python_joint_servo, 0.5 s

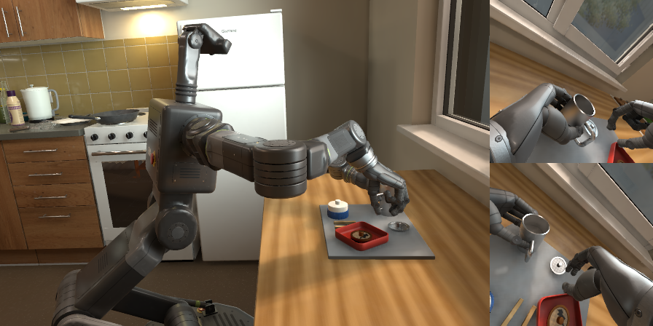R joints 122 87 -113 122 -123 72 -113, 459 -425 74, -1 0 -100, 90 -43 -1, 21, tips 15 29 125, 23 65 126, 7 65 125, -10 40 65, -22 39 59. L joints 72 -15 -71 45 109 -21 19, 553 -335 61, -36 -88 -30, -93 38 -1, 44, tips 16 -16 124, 21 -74 125, 4 -75 125, -12 -75 121, -28 -70 110. Torso joints 166. Base. Camera -184 -1141 474, 34 90 -27, 93 -37 -7
right.servo_j([2.131, 1.516, -1.965, 2.136, -2.150, 1.255, -1.972])
right.gripper.move(0.021)
right.move_thumb(0.015, 0.029, 0.125)
right.move_index(0.023, 0.065, 0.126)
right.move_middle(0.007, 0.065, 0.125)
right.move_ring(-0.010, 0.040, 0.065)
right.move_little(-0.022, 0.039, 0.059)
left.servo_j([1.264, -0.257, -1.233, 0.779, 1.909, -0.371, 0.334])
left.gripper.move(0.044)
left.move_thumb(0.016, -0.016, 0.124)
left.move_index(0.021, -0.074, 0.125)
left.move_middle(0.004, -0.075, 0.125)
left.move_ring(-0.012, -0.075, 0.121)
left.move_little(-0.028, -0.070, 0.110)
torso.move(0.166)
base.move(0.000, 0.000, 0.000)

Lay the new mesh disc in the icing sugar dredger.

right.servo_j([2.164, 1.423, -2.092, 1.975, -2.100, 1.021, -2.152])
right.move_index(0.023, 0.064, 0.126)
right.move_ring(-0.010, 0.040, 0.066)
right.move_little(-0.021, 0.039, 0.059)
left.servo_j([1.266, -0.255, -1.240, 0.778, 1.907, -0.372, 0.343])
left.gripper.move(0.029)
left.move_thumb(0.019, -0.063, 0.107)
left.move_index(0.020, -0.046, 0.116)
left.move_middle(0.005, -0.059, 0.120)
left.move_ring(-0.013, -0.068, 0.120)
left.move_little(-0.027, -0.070, 0.110)
